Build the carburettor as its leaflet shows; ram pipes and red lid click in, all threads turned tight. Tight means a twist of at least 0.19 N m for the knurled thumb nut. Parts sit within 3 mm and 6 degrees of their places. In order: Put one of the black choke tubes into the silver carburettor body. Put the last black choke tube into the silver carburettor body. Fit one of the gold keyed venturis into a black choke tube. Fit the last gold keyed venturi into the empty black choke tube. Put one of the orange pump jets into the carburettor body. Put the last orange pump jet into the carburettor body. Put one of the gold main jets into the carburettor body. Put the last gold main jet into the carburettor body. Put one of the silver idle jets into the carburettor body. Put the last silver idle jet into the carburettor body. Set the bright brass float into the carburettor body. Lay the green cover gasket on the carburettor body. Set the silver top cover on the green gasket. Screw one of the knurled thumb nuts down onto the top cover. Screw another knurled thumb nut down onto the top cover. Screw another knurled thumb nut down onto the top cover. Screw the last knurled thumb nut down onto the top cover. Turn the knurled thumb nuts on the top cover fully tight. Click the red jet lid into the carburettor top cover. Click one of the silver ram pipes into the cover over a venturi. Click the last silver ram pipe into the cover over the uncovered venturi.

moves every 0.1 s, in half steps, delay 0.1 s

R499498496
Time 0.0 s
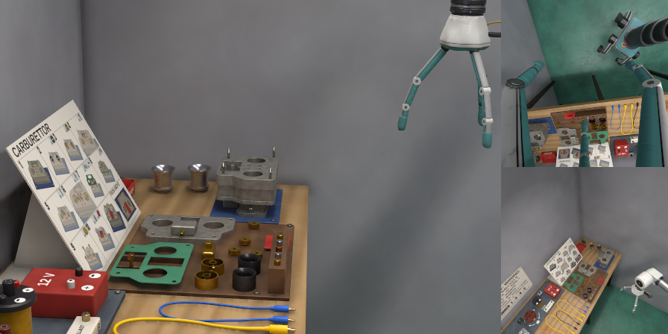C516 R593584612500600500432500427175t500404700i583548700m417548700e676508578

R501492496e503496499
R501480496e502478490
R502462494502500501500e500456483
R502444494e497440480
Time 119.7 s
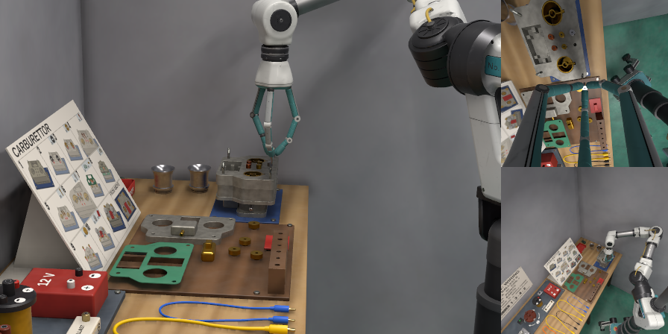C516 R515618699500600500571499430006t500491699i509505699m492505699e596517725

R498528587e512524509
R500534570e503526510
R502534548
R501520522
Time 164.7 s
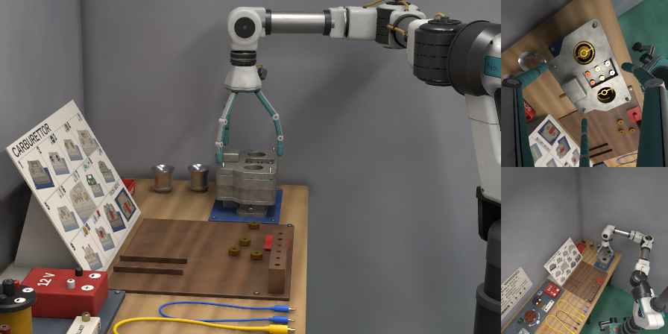C516 R498622720500600500546500411159t500416700i574543699m424544700e587551732

R517486406500454500500t500512500i489494500m510494500
R520496388500446500500t500511500i490494500m509495500
R520504382500444500500t500512500i489494500m510494500e477504498
R520512386498446499500t500512500i489494500m510494500e474506497
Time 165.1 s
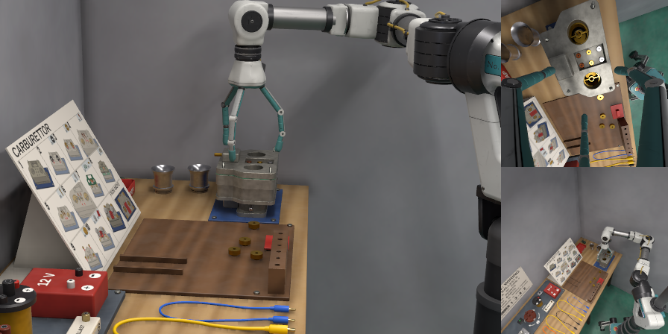C516 R501620704500600501568501427129t500431700i561535699m436537700e585550732

R518522404498454499500t500512500i490494500m510494500e473508499
R516534423498464499500t500512500i490494500m510494500e475506497
R511554440498472499500t500512500i490494500m510494500e477502498
R511580453498478499500t500512500i490494500m510494500e476504496
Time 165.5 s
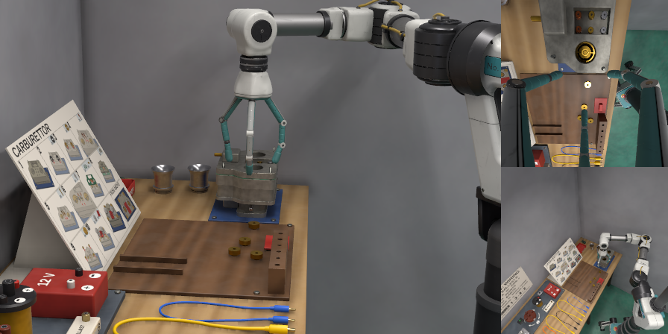C516 R503625688500600501585501448098t500447700i547527699m449529700e581551731

R508596460498482499500t500512500i490494500m510494500e477504498
R506600466500484500500t500512500i490494500m510494500e470508495
R505584474499488502500t500512500i490494500m510494500
R506566483t500512500i490494500m511494500
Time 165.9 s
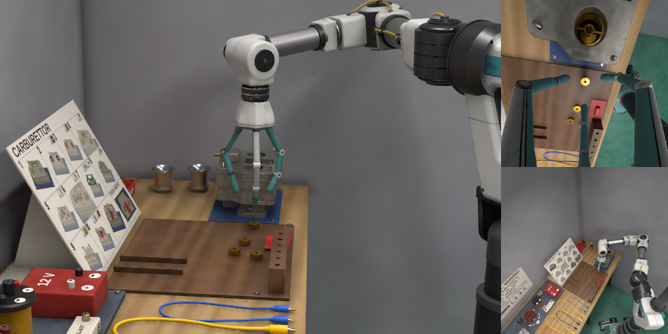C516 R505642681500600500591500458068t500463700i535520699m462522700e575552730

R503534492t500512500i490494500m511494500
R503514497t500505500i490494500m511494500
R503500499500500500500t500504500i496498500m509495500
R503498499i497498500m505497500
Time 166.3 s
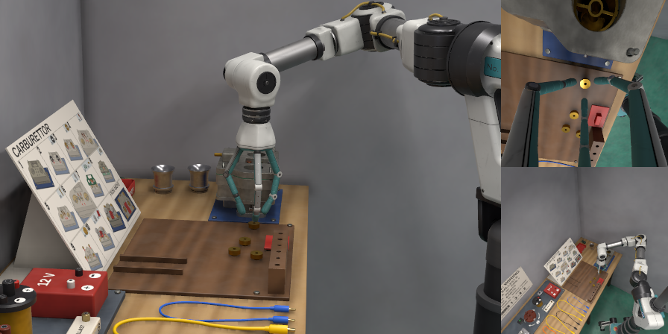C516 R505648680500600500591500460040t500475700i522513699m475514700e574552730

Rt500504499i497498499m503499499
Rt500500499i498499500m501499500
Rt500499500
hold
hold
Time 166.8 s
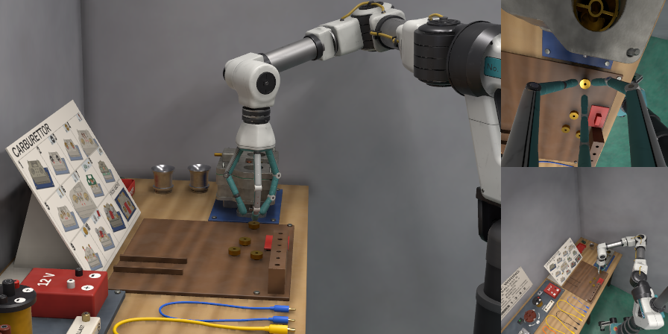C516 R505648680500600500592500460034t500476699i520511699m479511700e574552730

R503510497
R503522497
R505532498
R504530499t500503500i498499500m503499500
R504520499t500505500i496498500m505498500
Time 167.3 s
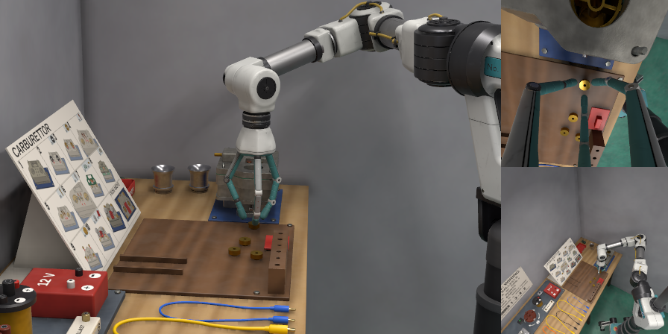C516 R505652679500600500592500460034t500476699i520511699m480511700e573552730

R503510499t500505500i496498500m505498500
Rt500505500i496498500m505497500
Rt500505500i496498500m505497500
Rt500501500i496498500m505497500
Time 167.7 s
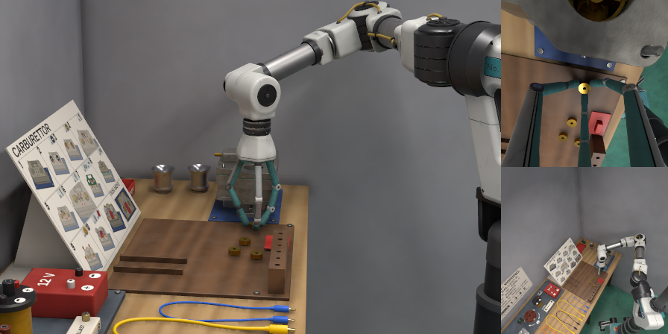C516 R505655679500600500592500460022t500483700i516509699m485509700e572552730

Rt500502499i497498499m503498498
Rt500507497i491495496m509494496
Rt500512496i486492494m514492494
R503492499t500513496i485491494m516491494
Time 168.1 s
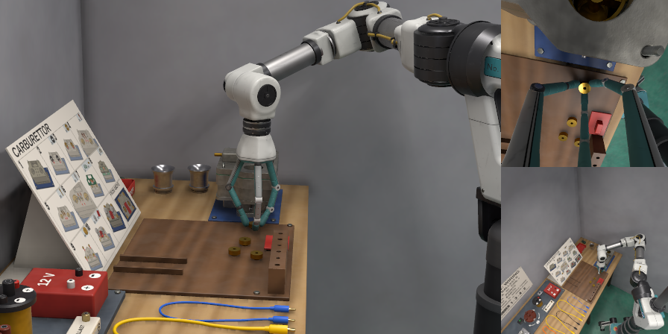C516 R505655680500600500592500460020t500484699i514508699m486508699e572552730

R503480499500498500500
R501452504500490500500i485491494
R498424510500482500500t500511497e530498507
R497396520500468500500m516492494e538498507
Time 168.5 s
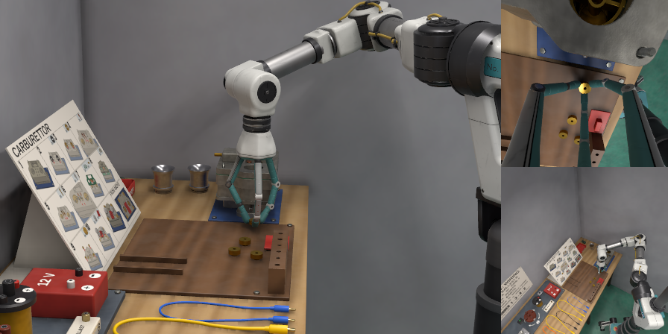C516 R505650680500600500593500463018t500485699i514509699m487507699e575551730

R494382528500456500500e538500507
R493394536500444500500e531498503
R491414542500436500500e521500501
R491440543501432498500e515498501
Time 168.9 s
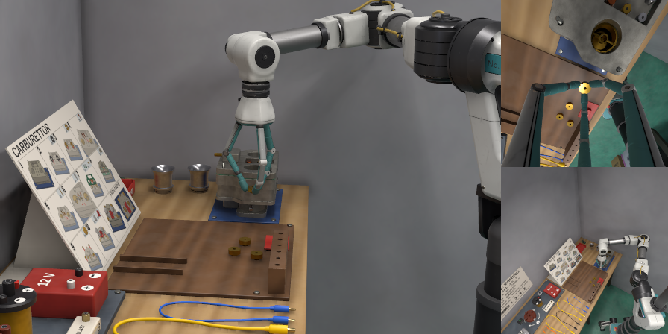C516 R504632685500600499599500489018t500485699i514509699m487508699e581551731

R487452546502428501500e512498502
R490468552502420501500e513498500
R487474559502412501500e515498501
R487480564501406498500e506502500
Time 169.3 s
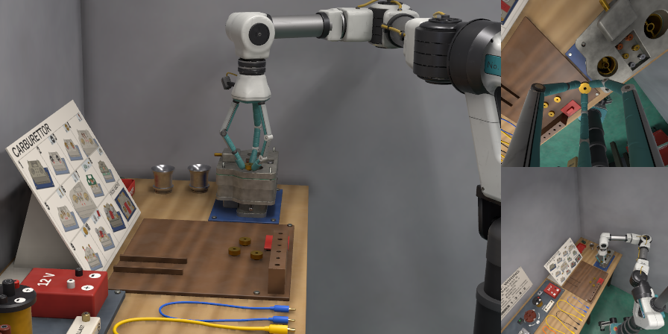C516 R502624694500600500594500534018t500485699i514509699m487508699e583550731

R484478562500404500500e508500501
R484478562500404500500e504500501
R487482564502402501500i485490494m517493494e500500500
R486482563502402501500e502500501
